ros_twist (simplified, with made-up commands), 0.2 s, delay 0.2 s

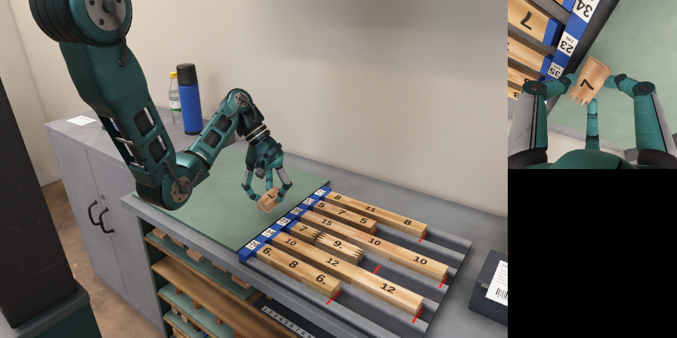R 438 -21 79, 9 1 -100, -8 100 0, 43, tips 0 -34 152, 24 14 151, -24 14 151. Base. Camera -181 -561 579, 64 61 -46, 67 -74 -5

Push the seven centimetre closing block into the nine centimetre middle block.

twist: {linear: {x: 0.172, y: -0.083, z: 0.089}, angular: {x: 0.47, y: -0.97, z: -1.19}}
gripper: {position: 0.028}
thumb: {thumb_x: 0.000, thumb_y: 0.000, thumb_z: 0.000}
index: {index_x: -0.015, index_y: 0.002, index_z: -0.005}
middle: {middle_x: 0.011, middle_y: -0.001, middle_z: -0.004}
cmd_vel: {linear: {x: 0.000, y: 0.000}, angular: {z: 0.00}}
